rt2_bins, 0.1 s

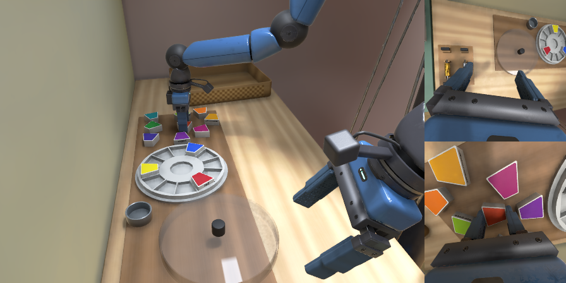R 435 -473 33, 0 0 -100, 43 90 0, 45. L 494 197 213, 40 -37 -84, -47 -87 16, 94. Base. Camera 726 409 528, -35 -78 -52, -91 42 -3

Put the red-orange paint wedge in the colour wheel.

0 128 128 133 128 128 128 146 128 128 128 128 128 128 0 128 128 128
